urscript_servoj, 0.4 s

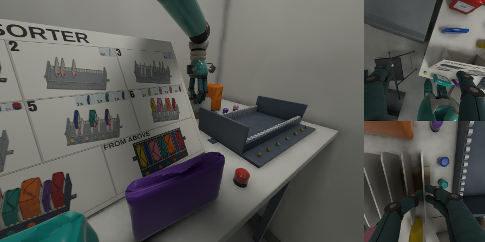R joints 117 12 123 88 79 76 -59, 481 -460 80, -2 0 -100, -97 25 2, 0, tips 0 -9 146, 12 8 148, -12 8 148. L joints 120 58 -65 79 -72 112 -36, 507 169 357, 0 0 -100, 0 -100 0, 126, tips 0 75 145, 12 -74 147, -12 -74 147. Torso joints 449. Base. Head -45 24. Camera 171 -65 205, 65 -64 -41, -71 -71 0
servoj([2.0504, 0.2164, 2.1413, 1.5421, 1.3870, 1.3212, -1.0216]) # right
rq_move(255) # right
set_thumb([0.000, -0.009, 0.146]) # right
set_index([0.012, 0.008, 0.148]) # right
set_middle([-0.012, 0.008, 0.148]) # right
servoj([2.1005, 1.0058, -1.1415, 1.3801, -1.2605, 1.9587, -0.6322]) # left
rq_move(0) # left
set_thumb([0.000, 0.075, 0.145]) # left
set_index([0.012, -0.074, 0.147]) # left
set_middle([-0.012, -0.074, 0.147]) # left
set_torso([0.449])
set_base([0.000, 0.000, 0.0000])
set_head([-0.7832, 0.4205])

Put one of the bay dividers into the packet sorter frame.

servoj([2.1250, 0.2314, 2.1116, 1.5485, 1.3173, 1.3611, -1.0103]) # right
set_thumb([0.000, 0.019, 0.127]) # right
set_index([0.012, -0.014, 0.134]) # right
set_middle([-0.012, -0.014, 0.134]) # right
servoj([2.1049, 1.0070, -1.1398, 1.3805, -1.2598, 1.9613, -0.6309]) # left
set_torso([0.448])
set_base([0.000, 0.000, -0.0001])
